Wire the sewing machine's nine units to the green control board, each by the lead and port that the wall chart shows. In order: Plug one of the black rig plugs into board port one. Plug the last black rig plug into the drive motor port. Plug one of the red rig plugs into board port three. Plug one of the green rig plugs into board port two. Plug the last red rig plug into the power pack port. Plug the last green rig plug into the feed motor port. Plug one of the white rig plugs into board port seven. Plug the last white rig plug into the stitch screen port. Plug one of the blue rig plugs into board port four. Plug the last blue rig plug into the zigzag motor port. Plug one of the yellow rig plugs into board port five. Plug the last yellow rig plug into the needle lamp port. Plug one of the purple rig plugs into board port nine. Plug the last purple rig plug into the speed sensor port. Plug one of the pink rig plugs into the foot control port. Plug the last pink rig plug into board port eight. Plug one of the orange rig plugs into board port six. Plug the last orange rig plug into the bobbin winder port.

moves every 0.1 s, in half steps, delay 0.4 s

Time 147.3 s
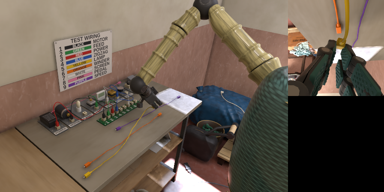C530 R525665521546574549450476583012e570536531

R471474506496522529500e544492524
R469476508498522531500e541492520
R469480506498520531500e536492515
R468480505496520531500
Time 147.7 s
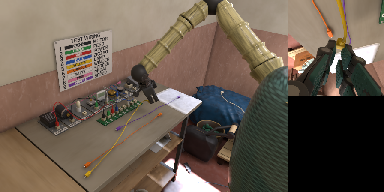C530 R519658522536584541470469590012e580531535

R467482507496520531500
R465486509498520531500
R465490509498520529500
R461492508498520529500e520504513
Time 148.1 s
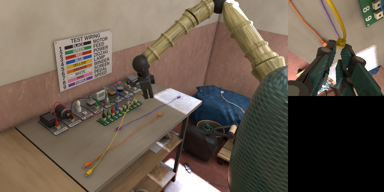C530 R513654524524591535489467594012e589529539

R461494508498520531500
R461498510496520531500
R459500512496520531500
R457502510498520531500e505506507
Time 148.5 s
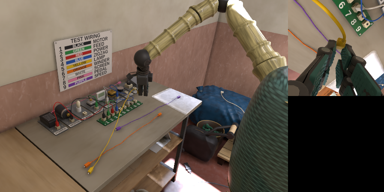C530 R505650526506595530514469594012e595528541

R455504510498520531500e501508508
R455508510498520531500e497508507
R457512510498520531500
R457518510498520531500
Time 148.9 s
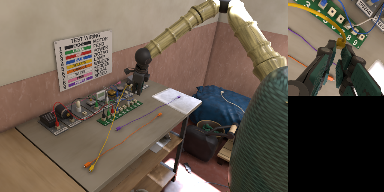C530 R497650528491596528532476592012e597529544

R457532510498520531500
R461546510498518529500e475534510
R475562508499512518500e472542514
R491568505e471542512
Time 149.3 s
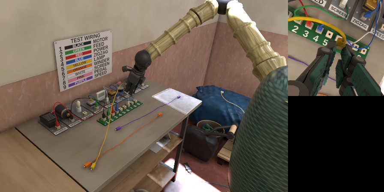C530 R486652531472591530552488585012e596531545

R498554500500500502500
R502532498
R502512498
hold
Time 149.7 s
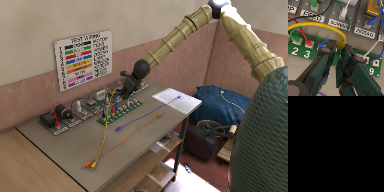C530 R479661532462587532562499579012e591537546

hold
hold
hold
R500512500
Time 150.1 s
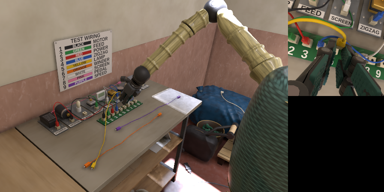C530 R479669533461586532562499579012e587542547

R500524500
R498534500500502502500
R498536500
R500534500500500500500
R500526500
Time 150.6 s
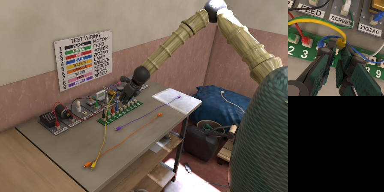C530 R479670533461586532562499579012e587542547

R500518498
R500514498
R500512500
R500512500
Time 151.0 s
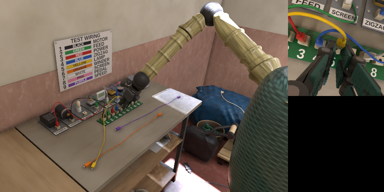C530 R479678533461586532562499578012e584547548

R500512500
R500512500
R500514500
R500518500
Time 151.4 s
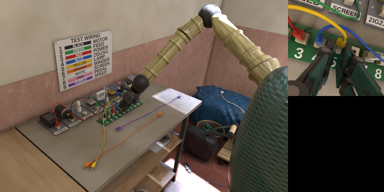C530 R479682533461586532562499578012e582549548

R500522500
R500524500
hold
hold
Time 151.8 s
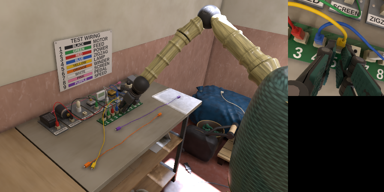C530 R479683533460586533562499578012e581550548

hold
hold
R498506500498500498500
R498498500500500500500
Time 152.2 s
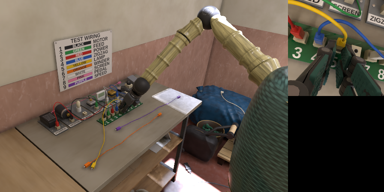C530 R479684533459585534563499578012e581552549

R498496500
hold
hold
R500498498
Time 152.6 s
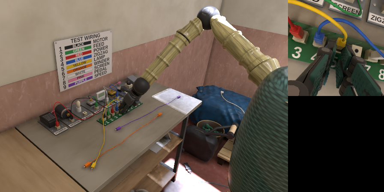C530 R479684533459585533563499578012e581552549

hold
R500498498500500500500
hold
hold
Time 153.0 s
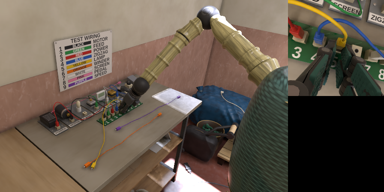C530 R479684533460585533563499578012e581551548

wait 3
R500500498500500500510
R500500498500500500509
hold
hold
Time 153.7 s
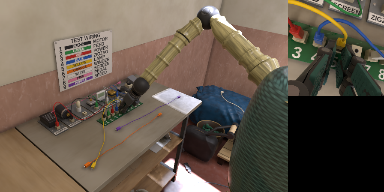C530 R479684533460585533563499578012e581551548

R502494500
R509476495502500502500
R516454488500500502500
R525430478496502499500
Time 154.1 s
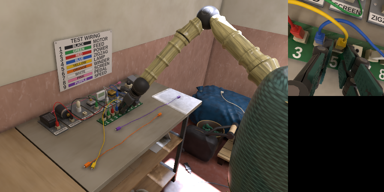C530 R479684532460585533563499578021e581551548

R529416474489506495504
R531416473480510491500e556448498
R527422474474514488504e557464506
R517434465470516488500
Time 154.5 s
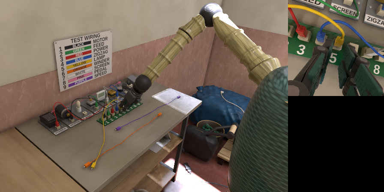C530 R482677531459585533563500578021e584548548

R506446457468516488500
R494458446468514486500
R487470437468514486500e495516509
R482482432470516488500e481524507
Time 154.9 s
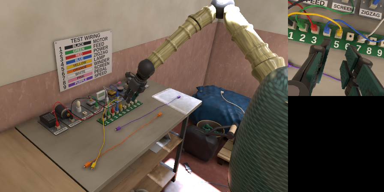C530 R488660525467592523569507572028e595537548

R475486427470516488500e470526502
R473490421468516488500e464530501
R468492420468516488500e460532500
R468496418468514488500e457534498
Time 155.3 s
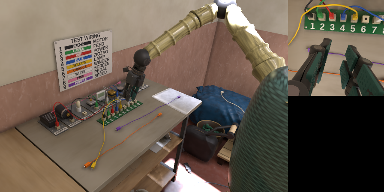C530 R487652513477597504578516561028e598537549

R468498420470514488500e457536498
R470500419470516488500e459540498
R470502419468516488503e459542498
R468506420468516490500e460548500
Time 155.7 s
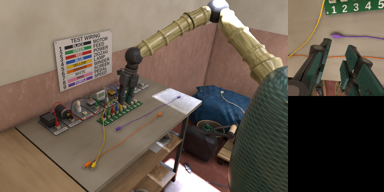C530 R482650498485598487585520549028e590542549

R467508422468516490506e460550500
R471514421468516488500e459554498
R471516421468516488504e459560498
R469522424470514490500e461564497
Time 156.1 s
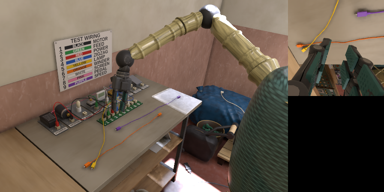C530 R475650479491593464592521532031e581550548

R469524424468516490505e461564495
R471526423468516488500e463568495
R469526424468516488503e463576495
R469528424470516490500e465580493
